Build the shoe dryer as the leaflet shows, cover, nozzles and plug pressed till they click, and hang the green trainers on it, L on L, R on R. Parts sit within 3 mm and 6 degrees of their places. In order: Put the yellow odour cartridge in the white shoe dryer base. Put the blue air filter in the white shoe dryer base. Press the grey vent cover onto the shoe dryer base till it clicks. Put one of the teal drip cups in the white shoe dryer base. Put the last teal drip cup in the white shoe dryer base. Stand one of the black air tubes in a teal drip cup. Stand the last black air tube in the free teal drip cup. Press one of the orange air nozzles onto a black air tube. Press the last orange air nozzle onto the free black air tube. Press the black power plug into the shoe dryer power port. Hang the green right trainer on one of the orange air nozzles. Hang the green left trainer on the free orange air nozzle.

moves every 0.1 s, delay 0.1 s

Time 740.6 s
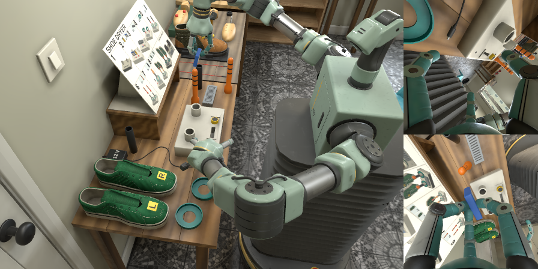C547 R498661505490599502542506410009t500489643i515510646m492500641e557630543 L511707423513571569416471545124t500570647i561465647m439465647e530633325

R527499423499502498500i483486489e476499468
R527500424499502498500
R526505429499502499500
R524513437499502499500
R519527450499502499500
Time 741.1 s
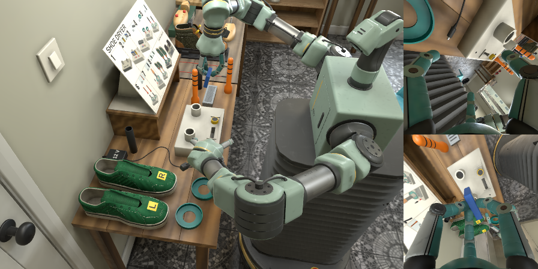C547 R508662474492600501540504408009t500489643i516510646m492500641e547629530 L511707423513571569416471545124t500570647i561465647m439465647e530633325

R514541464499502499500t500508496i482486489m511501495
R508557479499502499500
R505568490500502498500
R502575497
R502576500500502499500
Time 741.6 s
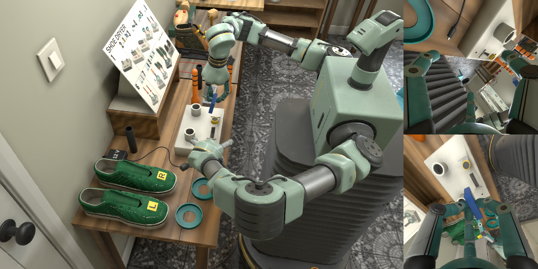C547 R512683461494600501537503407009t500489643i516510646m492500641e539643523 L511707423513571569416471545124t500570647i561465647m439465647e530633325

R502565501i483485489m511502496
R502550501499501500500
R502530501
R501516501e501519499
R501506500t500507496i484486489m510503496e500511498
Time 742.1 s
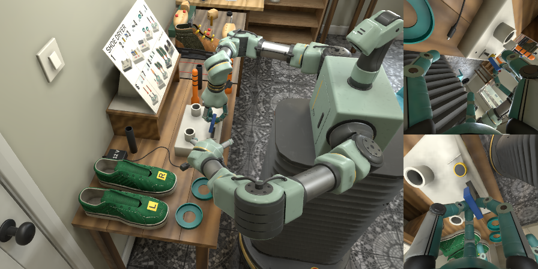C547 R512705461494600501536503407008t500489643i516509646m492500642e539662525 L511707423513571569416471545124t500570647i561465647m439465647e530633325

R501502500e500506499
Ri484487490m509504497
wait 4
R501499501
hold
hold
R501501501500500498500
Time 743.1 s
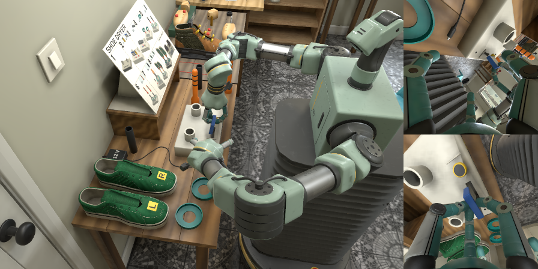C547 R512707461494600501536503407009t500489643i517509646m493501642e539664525 L511707423513571569416471545124t500570647i561465647m439465647e530633325

R500503501500500495500
R499507502501500490500
R498510502501500487500
R498511501501500488500t500506497i482490490m507499496
R499511501501500491500
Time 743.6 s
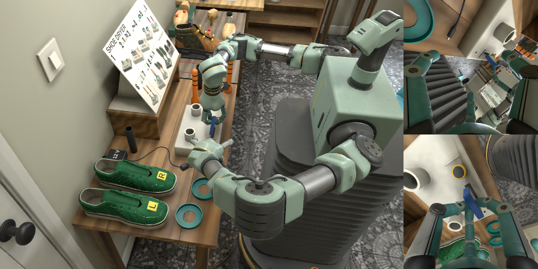C547 R511709462503600501536500407009t500489643i517509646m493501642e538664523 L511707423513571569416471545124t500570647i561465647m439465647e530633325

R501511501
R501510501
hold
Ri484488491m508501497
hold
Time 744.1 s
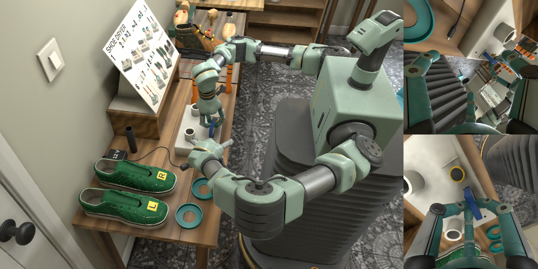C547 R511713462511599502536498407008t500489643i515510646m492500641e538666521 L511707423513571569416471545124t500570647i561465647m439465647e530633325

Rt500507496i484487490m509501496
hold
hold
R501501501i483487489m509502496
R501499500
R501497501t500508496i482486489m510501496
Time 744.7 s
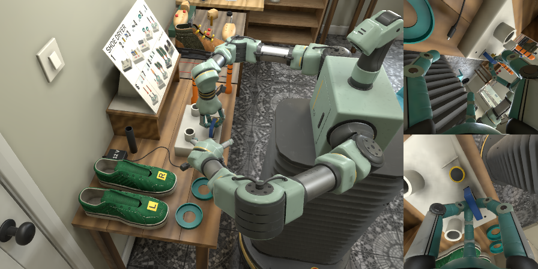C547 R511713462511599502536498407008t500489643i516509646m492499641e538666521 L511707423513571569416471545124t500570647i561465647m439465647e530633325

R501496500i481486488m511501495
R501495501
R502494501
R502494501i482485488m511502495
hold
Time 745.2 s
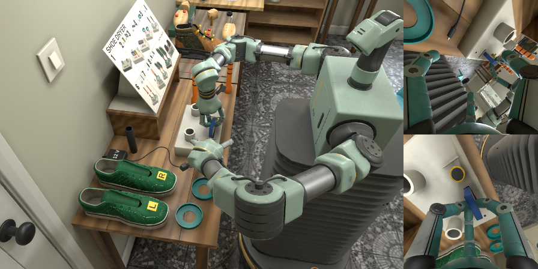C547 R511712462511599502536498407008t500489643i516509646m492500641e538665521 L511707423513571569416471545124t500570647i561465647m439465647e530633325

R501497500
hold
Ri483485489m511503496
hold
hold
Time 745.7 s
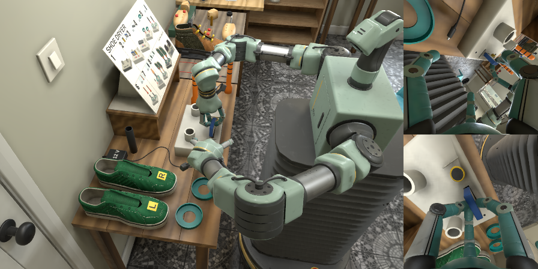C547 R511711462511599502536498407008t500489643i516509646m492500641e538665521 L511707423513571569416471545124t500570647i561465647m439465647e530633325

R501499500500498499500
R501500500500495499500
R501501500500493499500t500507496i483486489m509504496
R501503500500493499500
R501505500
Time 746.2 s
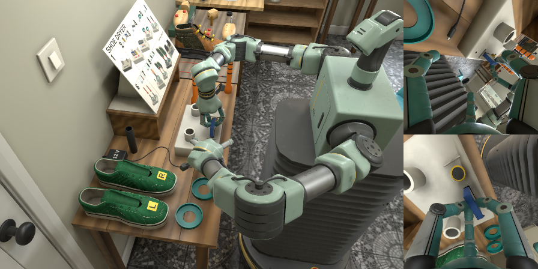C547 R511711462512599502540497408008t500489643i517509646m493500641e537664521 L511707423513571569416471545124t500570647i561465647m439465647e530633325

R501507500
hold
Rt500508496i482485488m511503496
hold
hold
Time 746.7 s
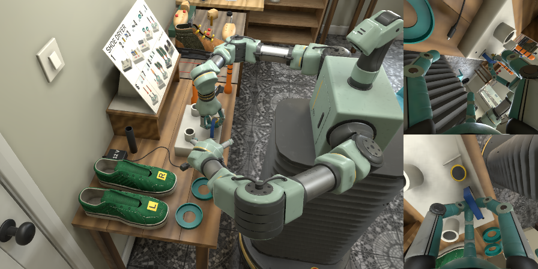C547 R511714461513599503543497410008t500489643i516509646m493500641e537665521 L511707423513571569416471545124t500570647i561465647m439465647e530633325

R501502500
R502505500i483485489m510504496
R502511501
R502515501t500507496i484486489
R501516501m509505497
R501515501
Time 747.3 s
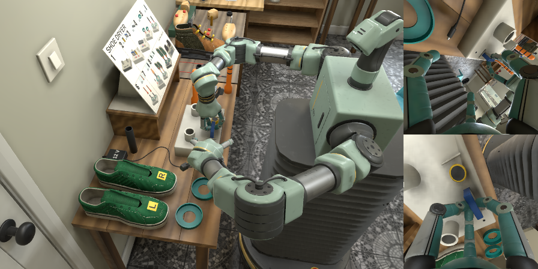C547 R511717461513599503543497410008t500489643i517509646m493500641e538667521 L511707423513571569416471545124t500570647i561465647m439465647e530633325

R501511500
R501507500
hold
hold
Rt500505498i487489493m506500498
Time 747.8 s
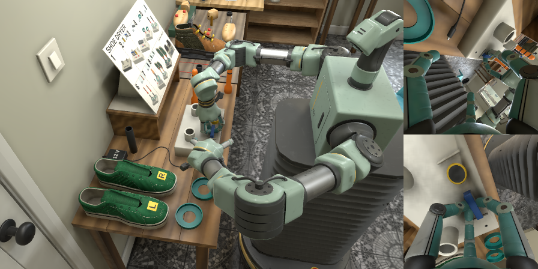C547 R511721461513599503543497410008t500490643i517509646m493500641e538670520 L511707423513571569416471545124t500570647i561465647m439465647e530633325

Rt500502499i495496498m503501499
Rt500499500i501500500m499500500
R501502501t500498500i502501500m498501500
Rt500496500i503501500m497502500
Rt500495500i504502500m496503500
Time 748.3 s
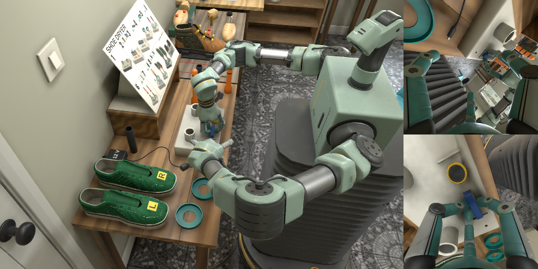C547 R511721461513599503543497410011t500488643i518510646m491500641e538670520 L511707423513571569416471545124t500570647i561465647m439465647e530633325

Rt500482503i512507501m484512504
Rt500469504i521513501m478516505
Rt500457503i530518499m471520505
Rt500456500i518511500m468521503
Rt500465498i508505500m469521501
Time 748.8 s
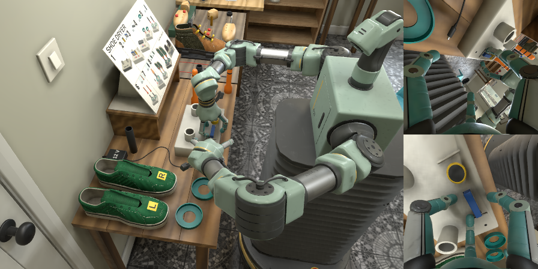C547 R511720461512599503543497410065t500455645i542524646m474514644e538670520 L511707423513571569416471545124t500570647i561465647m439465647e530633325

Rt500480497i499500500m468521500
Rt500508502i498499500m466521500
Rt500518503m464522500
R500503496t500518503m462522499
R500501495t500513501m459523498
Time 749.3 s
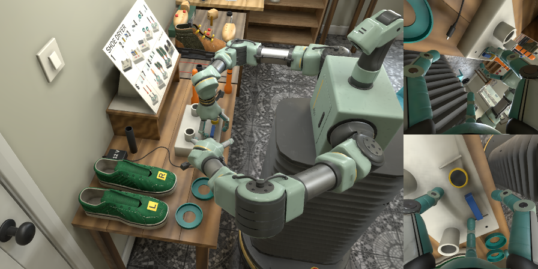C547 R512720463512599503542497410082t500440646i544526646m469519643e538670522 L511707423513571569416471545124t500570647i561465647m439465647e530633325

R499496495t500510501m457524497
R499484495t500509500m456525496
R498469497t500503500m456526495
R500456510500504500500t500499500m472518494
R503448530501509501500t500497500m515492503
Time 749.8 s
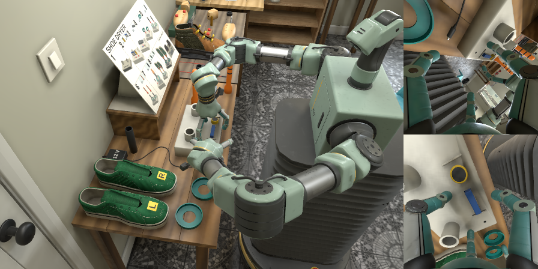C547 R511717462513599503543497410101t500453646i544525646m433539643e538667521 L511707423513571569416471545124t500570647i561465647m439465647e530633325

R505448551501515502500t500497500m527484506
R505451565501518503500m525485505
R504455572501520503500m514492502e532473549
R504457574501521503500e536475548
R505458573501522502500
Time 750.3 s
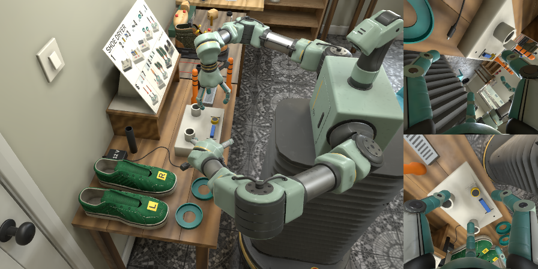C547 R512695484510600502522500403087t500449646i544525646m454526647e546654536 L511707423513571569416471545124t500570647i561465647m439465647e530633325

R505458573502522502500m501499500
R505458573502522502500e541465535
R505458574502521502500
R504459573501521503500
R505464570501521503500
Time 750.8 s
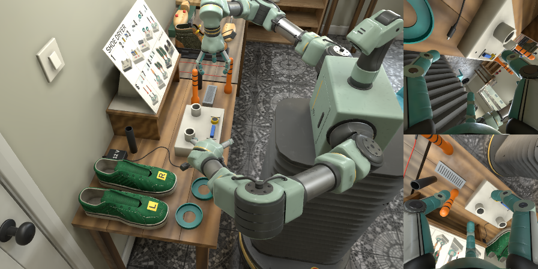C547 R514679514507600501492502400086t500449646i544525646m456525647e563641552 L511707423513571569416471545124t500570647i561465647m439465647e530633325

R504486557501522503500e528489517
R503513541501522502500e520507515
R502544523501522502500
R501565510501521502500
R501577503501521503500
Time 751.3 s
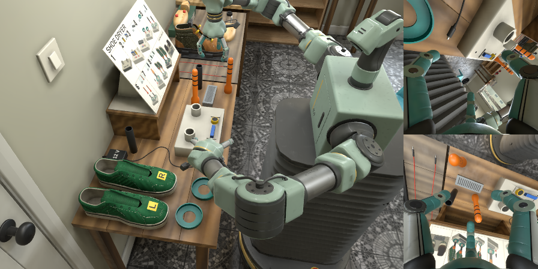C547 R515681533504600500462502408086t500449646i544525646m456525647e575639560 L511707423513571569416471545124t500570647i561465647m439465647e530633325

R502582500500521503500
R502582499500521503500
R502578499499519502500
R502566499499514502500
R502551499
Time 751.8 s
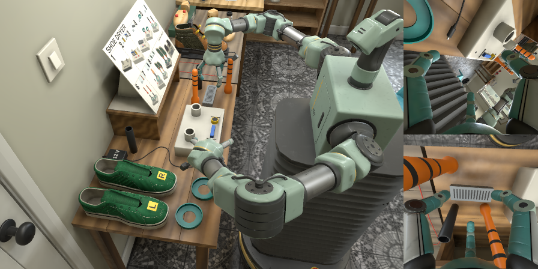C547 R515711533501600500439501421086t500449646i544525646m456525647e578660563 L511707423513571569416471545124t500570647i561465647m439465647e530633325

R502532499500504501500
R501517499
hold
hold
R501500500
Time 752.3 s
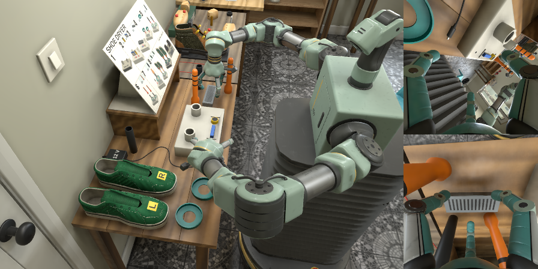C547 R516725533500600499433500426086t500449646i544525646m456525647e580669563 L511707423513571569416471545124t500570647i561465647m439465647e530633325

hold
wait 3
R501498499
R501498498
hold
R501498498
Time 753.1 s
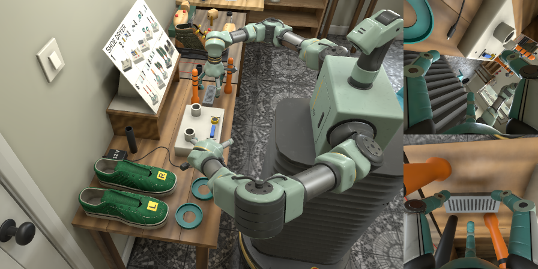C547 R516725533500600499433500426086t500449646i544525646m456525647e580669563 L511707423513571569416471545124t500570647i561465647m439465647e530633325

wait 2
R499503498
R499508497501499500500
R499515497
R499518498
R500516499
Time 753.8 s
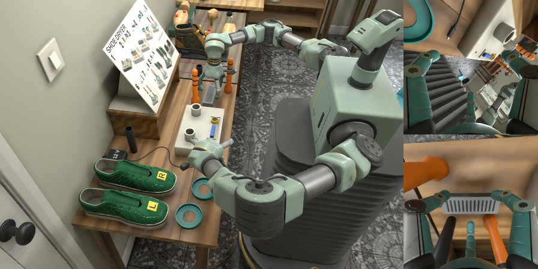C547 R515727533500600500434500425086t500449646i544525646m456525647e579670563 L511707423513571569416471545124t500570647i561465647m439465647e530633325

R500513499
R501508499
R501505499
R501503500
hold
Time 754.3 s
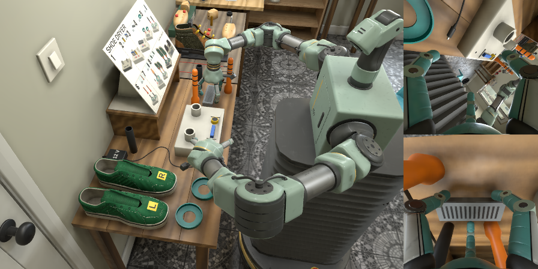C547 R515733532500600500434500425086t500449646i544525646m456525647e579673562 L511707423513571569416471545124t500570647i561465647m439465647e530633325

hold
hold
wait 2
R501499500t500504500i496498500m504498500
R501499501t500512500i490494500m510494500
Rt500512500i490494500m510494500
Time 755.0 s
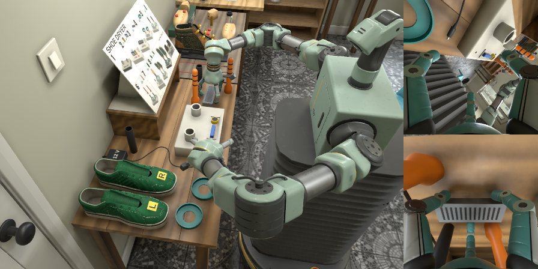C547 R515734532500600500434500425084t500450646i543525646m456525647e579673562 L511707423513571569416471545124t500570647i561465647m439465647e530633325

Rt500503500i498499500m503499500
R501499500t500507499i490494498m510494498
R501498499t500517496i479488493m522487493
R501492499t500526491i468482486m533481486
R501483499t500522492i473488489m532481485
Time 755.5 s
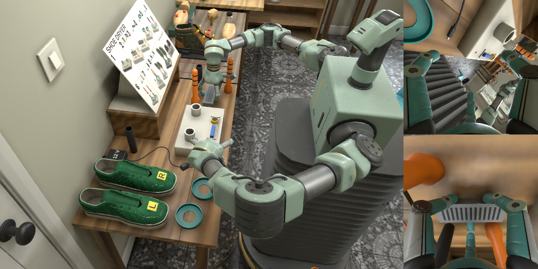C547 R515734533500600500434500425055t500466645i529513644m465520647e579673562 L511707423513571569416471545124t500570647i561465647m439465647e530633325

R503467498500497500500t500510497i485502497m525484491
R505455496500493500500t500500501i497516503m517486494
R511455491500482500500t500495502i501519504m511487496
R517463486500473500500t500493501i504517503m508489497
R522472483500465500500t500492501i505514502m507492498
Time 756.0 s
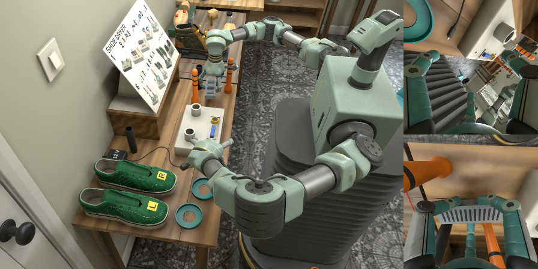C547 R517721531500600500443500418051t500469645i525511644m462521647e579667563 L511707423513571569416471545124t500570647i561465647m439465647e530633325

R524476482500462500500i504504501m508498499
R523478481500461500500t500500501i499500500m510498499
R523479480500461500500t500506499i492495498m516494497
R520481478500461499500t500513496i483492494m522488493
R517484476500461499500i482493494
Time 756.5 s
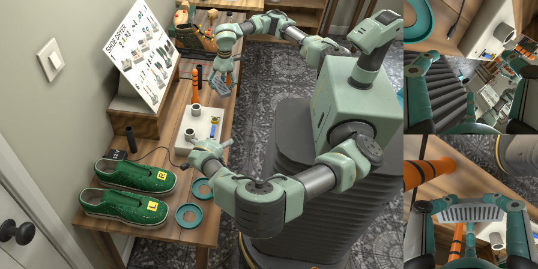C547 R525712524499600500492500400058t500464646i531515646m464520646e582660565 L511707423513571569416471545124t500570647i561465647m439465647e530633325

R511488472500461500500t500513497i483495495m522487493
R507493468500461500500t500509499i490502499m518487495
R503496466500461500500t500506499i494506500m515487496
R501497464500461500500t500503499i496508501m511488497
R500498464499462500500t500501500i498508501m509490498
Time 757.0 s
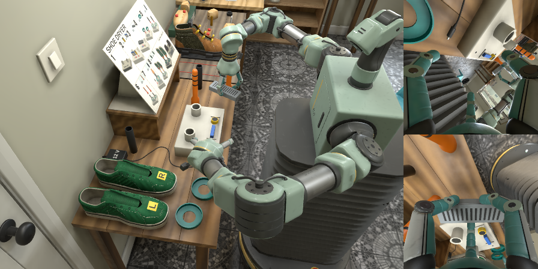C547 R529708512500600501546501411053t500467646i526512645m464521647e577657563 L511707423513571569416471545124t500570647i561465647m439465647e530633325

R500498463499462500500t500499500i501504501m509495498
R500499464499462500500i502503501m509496499
R500499464500461500500t500499501i503504501m508496499
R500499464500461500500t500498501m506496499
R500498463500461500500i502505500m505496499
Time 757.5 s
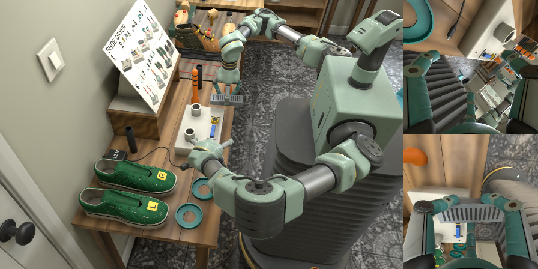C547 R528708498500600500582500443056t500466646i529513646m463522647e567655557 L511707423513571569416471545124t500570647i561465647m439465647e530633325

R500498463500461500500i501504500m504497499
R500498464500462500500m504498499
R499499465500462500500t500501499i496500499m506497499
R496499467499462501500t500503499i494498499m508496499
R491499469499461501500t500504499i493498499m509496499
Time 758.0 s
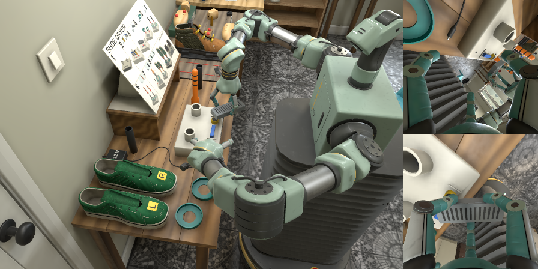C547 R527708482500600500600500500059t500464646i531515646m463521647e556652547 L511707423513571569416471545124t500570647i561465647m439465647e530633325

R486498473499461501500t500504499i492497498m511495498
R480499477500461500500i493498498
R474498480500461500500t500502499i496500499m509496498
R471499483500461500500t500501500i497501500
R471500485500463501500i498501500m507497499
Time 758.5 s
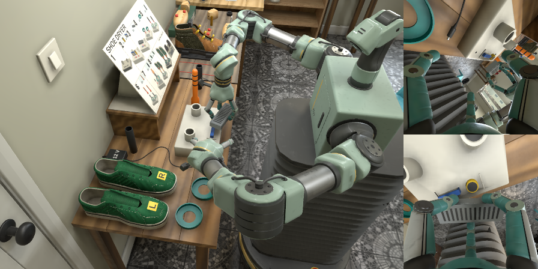C547 R521708473500600500588500548057t500465646i530514646m464521647e547648538 L511707423513571569416471545124t500570647i561465647m439465647e530633325

R478506489500472501500i495499499m508497499
R486512493500482501500i495500499
R494514497i496501500m507497499
R498510499i497501500
R500505500t500501500m506497499
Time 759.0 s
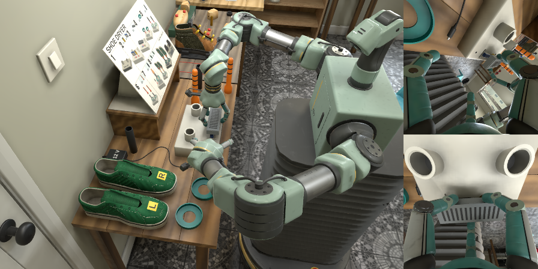C547 R512712468500600500564500577058t500465646i531515646m464522647e543647531 L511707423513571569416471545124t500570647i561465647m439465647e530633325

Ri498501500
Rt501500500m505497499
R502499500500499500500i498502500
Rt500499500m504497499
Ri499502500
Ri498501499
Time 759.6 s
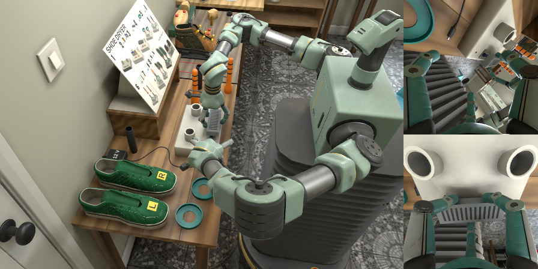C547 R511713468500600500563500577059t500465646i532515646m464521647e543648531 L511707423513571569416471545124t500570647i561465647m439465647e530633325

R501499501t500502500i495499499m506497499
R501500501501501500500t500503499i494499498m508497498
R500502501503503500500i494498498m509496498
R500504500504504501500i496500499
R500506500m507497499
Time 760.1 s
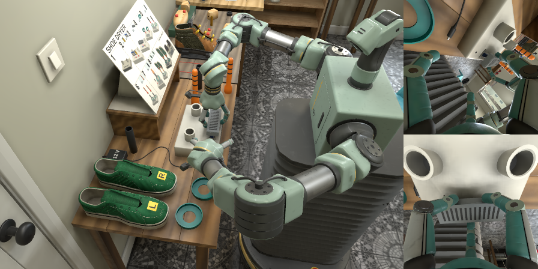C547 R511713468500600500563500577057t500465646i531514646m464521647e543648531 L511707423513571569416471545124t500570647i561465647m439465647e530633325

R501507500i495500499m508497499
R502508500t500503500i493499499m509496499
R502506500
hold
Rt500502499i496501499m508496498
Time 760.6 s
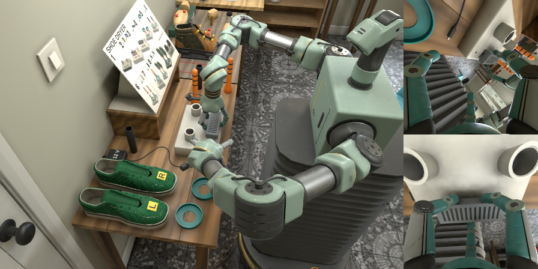C547 R511717468499600504566498575057t500465646i531514646m464521647e542650529 L511707423513571569416471545124t500570647i561465647m439465647e530633325

Rt500500499i498502500m506497499
Rt500499500i499502500m505497499
Ri498502500
Rt500503500i493499499m508495499
Rt500504499i492498498m509495498
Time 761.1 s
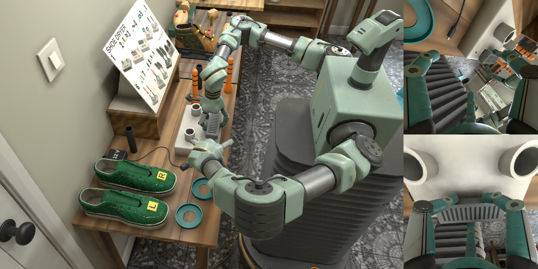C547 R511717468499600504566498575058t500464646i532514646m464521647e542650529 L511707423513571569416471545124t500570647i561465647m439465647e530633325

R501499501i493499498
R501499502t500502499i496501499m508497498
Rt500501500i498502500m507497499
Ri498502500m506498499
Ri495500499m507496499
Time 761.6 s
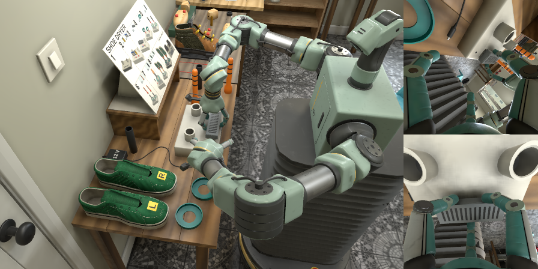C547 R511717468499600504566498575057t500465646i531514645m464521647e542650529 L511707423513571569416471545124t500570647i561465647m439465647e530633325

hold
Ri496501500
Ri497502500m506497499
R501500500t500501500
R501501500i498501500
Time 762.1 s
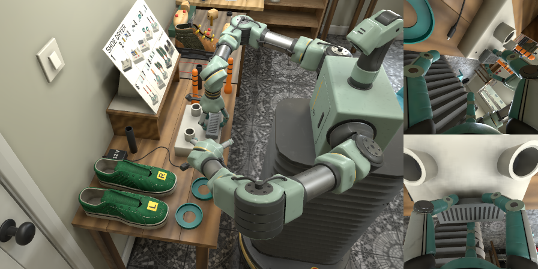C547 R511717469499600504566498575058t500465646i531514646m464521647e542650530 L511707423513571569416471545124t500570647i561465647m439465647e530633325

R501504500i498502500
R501505501t500500499m505497499
R501506501t500499500i499502500
R501506501m504498499
R501505501t500502500i494500499m507497499
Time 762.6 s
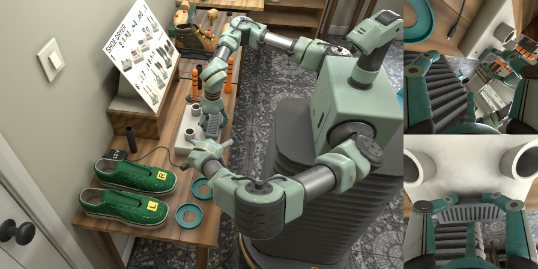C547 R511719468499600504566498575058t500464646i531515646m464521647e542651529 L511707423513571569416471545124t500570647i561465647m439465647e530633325

R501505501t500505499i492498498m510495498
Ri492498498
Ri494499499
R502500501t500503499i496501499m509496499
R502498501t500502500i497501500m508497500
R502496501t500501500m507497500
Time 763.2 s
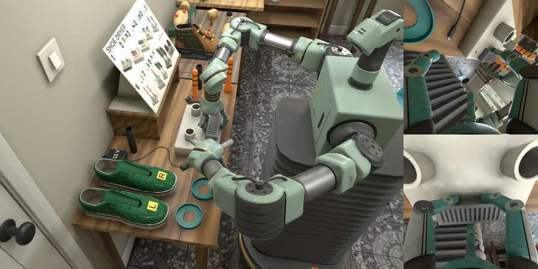C547 R511720468499600504566498575057t500465646i530514645m464521646e542652529 L511707423513571569416471545124t500570647i561465647m439465647e530633325

R502494501i496501499
R502495501500500500500i497502499
Ri498502500m506498499
Rt500501500
Ri498503500m505498499
Ri498503500
Rt500500499i499503500
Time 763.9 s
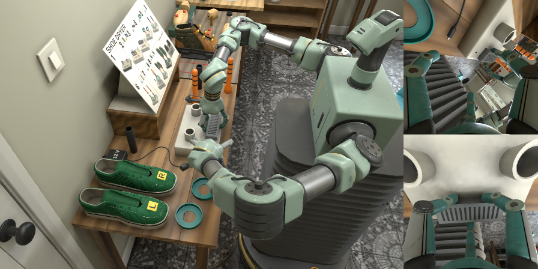C547 R511719469499600504566498575058t500464647i531514646m464521647e542651529 L511707423513571569416471545124t500570647i561465647m439465647e530633325

Ri499502500m502499500 L501499498500501502500
Rt500501500i499500500m501500500 L500501494499503507500
Rt500499501i501501500m499501500 L499503488499507514500
R501498500t500497501i502502500m498502500 L497506481498512522500
Rt500496500i504503500m496502500 L495508476498515527500
R501499500t500491499i508507500m493504499 L494509473497517530500
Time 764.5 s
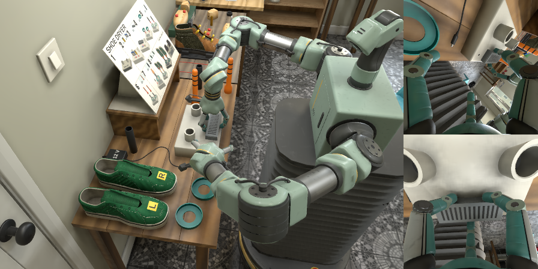C547 R511718469499600504566498575063t500462647i533514646m462522648e542651530 L510709418507573568426459552124t500570647i561465647m439465647e532632323

Rt500488499i511509500m492505499 L494510473496517531500
Rt500491500i509508500m496502499 L494510473495518531500
Ri505505500 L495511474494517530500
L494513476493516528500
L495516484494513522500e500496502
